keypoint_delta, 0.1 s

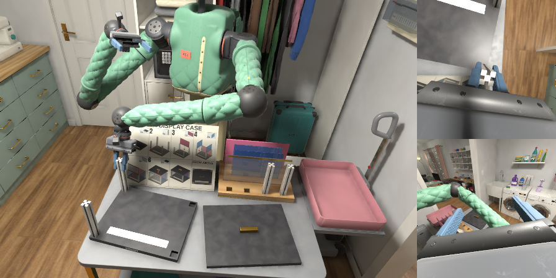R -265 364 1062, 58 7 -81, -79 -20 -58, 110. L -325 784 843, -9 92 -38, -97 0 23, 24. Base. Camera 1767, 3 59 80, 100 -5 0

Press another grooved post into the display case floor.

R500500500 L501500501472500506526500492 B500500500
